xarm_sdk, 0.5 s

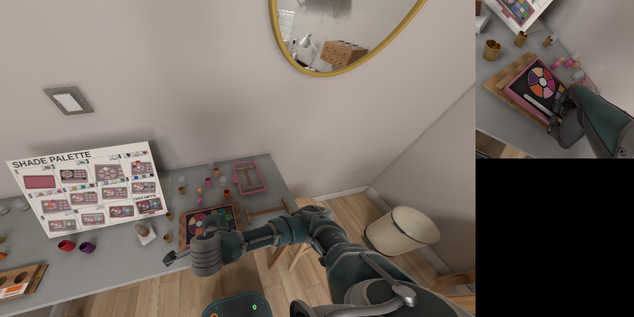R 344 11 25, 0 -17 -99, 100 1 0, 0, tips 18 35 106, 19 56 108, 6 45 64, -10 42 57, -22 41 52. Base. Camera 131 -20 629, 68 -15 -72, -22 -98 0
arm.set_servo_cartesian([344.4, 11.3, 24.7, -179.9, 9.9, 90.5])
arm.set_gripper_position(2)
arm.move_thumb(17.9, 35.1, 106.3)
arm.move_index(18.9, 55.9, 107.8)
arm.move_middle(6.5, 44.7, 64.4)
arm.move_ring(-10.5, 42.0, 57.3)
arm.move_little(-21.8, 41.1, 52.3)
base.move(0.0, 0.0, 0.0)

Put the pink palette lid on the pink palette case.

arm.set_gripper_position(78)
arm.move_thumb(17.9, 30.2, 106.1)
arm.move_index(17.9, 63.9, 107.8)
arm.move_middle(6.5, 44.3, 72.4)
arm.move_ring(-10.5, 41.0, 61.3)
arm.move_little(-21.8, 39.6, 55.5)
